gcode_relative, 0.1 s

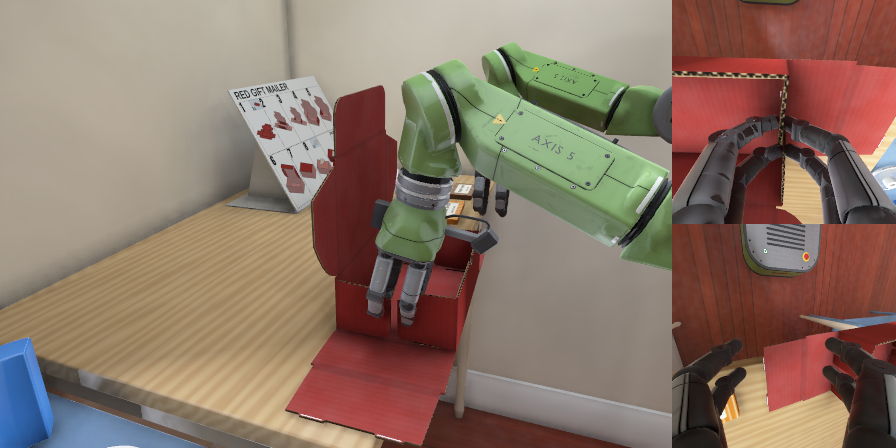R 455 -264 66, -1 38 -93, -2 93 38, 92, tips 19 -54 147, 18 54 146, -18 54 146, -18 -55 147. L 526 111 44, 19 1 -98, -2 100 0, 0, tips 18 2 144, 18 -11 144, -18 -7 143, -18 7 144. Base. Camera 378 621 357, 37 -86 -35, -92 -39 -3

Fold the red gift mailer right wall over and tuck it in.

T1 G91 G1 X0.6 Y1.3 Z-15.6 A0.0 B0.0 C0.0 S74.7
T1 M100 (index) 0.0 -2.4 0.0
T1 M100 (middle) 0.0 -2.0 0.0
T1 M100 (ring) 0.0 3.9 0.0
